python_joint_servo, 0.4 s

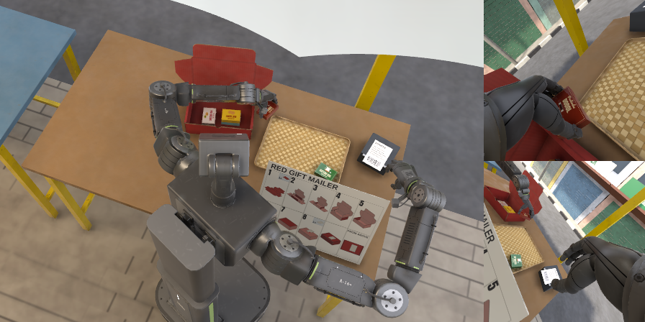R joints 66 71 -48 99 111 -65 -31, 522 -282 1152, 14 21 -97, 55 79 25, 37, tips 12 14 104, 18 64 106, 3 64 105, -11 63 102, -23 66 92. L joints 50 59 -64 105 43 -55 58, 554 252 920, 2 -16 -99, -100 -7 -1, 71, tips 12 1 105, 18 -82 106, 3 -83 106, -10 -82 102, -22 -79 90. Torso joints 770. Base. Camera -316 -361 2533, 35 29 -89, 70 -71 4
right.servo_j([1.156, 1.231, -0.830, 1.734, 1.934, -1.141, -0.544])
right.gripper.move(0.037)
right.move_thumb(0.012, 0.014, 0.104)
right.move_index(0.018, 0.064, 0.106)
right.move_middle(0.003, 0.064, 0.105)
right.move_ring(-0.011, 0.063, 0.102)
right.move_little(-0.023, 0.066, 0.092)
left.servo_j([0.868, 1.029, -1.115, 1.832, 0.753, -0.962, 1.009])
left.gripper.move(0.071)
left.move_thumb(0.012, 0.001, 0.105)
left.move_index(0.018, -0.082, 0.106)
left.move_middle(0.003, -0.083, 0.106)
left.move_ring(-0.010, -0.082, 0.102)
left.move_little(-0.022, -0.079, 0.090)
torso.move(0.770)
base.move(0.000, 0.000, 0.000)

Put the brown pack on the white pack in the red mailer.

right.servo_j([1.155, 1.231, -0.831, 1.734, 1.932, -1.140, -0.544])
right.move_thumb(0.013, 0.015, 0.104)
right.move_middle(0.003, 0.065, 0.105)
left.servo_j([0.760, 1.329, -1.097, 2.043, 0.684, -0.992, 1.316])
left.gripper.move(0.056)
left.move_thumb(0.013, -0.019, 0.105)
left.move_index(0.017, -0.070, 0.108)
left.move_middle(0.003, -0.080, 0.106)
left.move_ring(-0.010, -0.079, 0.102)
left.move_little(-0.023, -0.081, 0.089)
torso.move(0.771)
